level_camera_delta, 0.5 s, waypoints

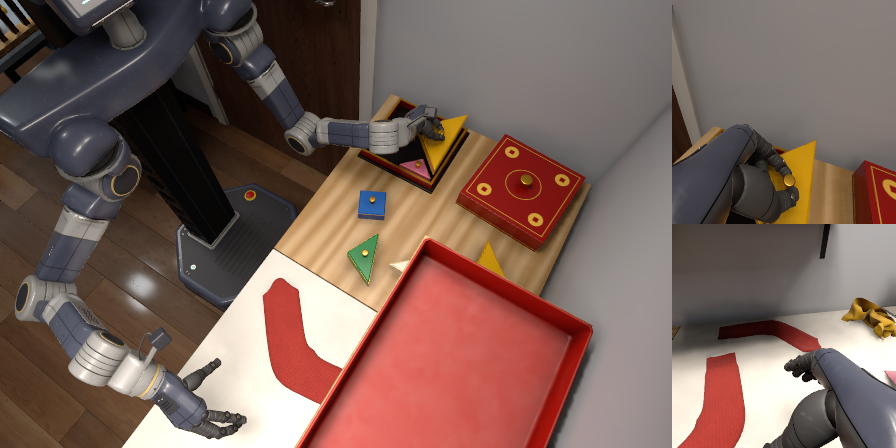R -239 876 78, 50 82 27, 47 0 -88, 96, tips 15 -12 123, 21 106 124, 4 106 125, -13 107 122, -28 104 102. L 234 924 708, 71 70 -1, -1 0 -100, 4, tips 15 -32 124, 16 -58 125, 6 -44 65, -10 -42 58, -22 -41 53. Base. Camera 1806, -3 90 44, 100 4 0

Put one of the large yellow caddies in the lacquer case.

R500500500500500500500 L501509501495501503496t501494499i501506498m500500500r500500500l500500500 B500500500
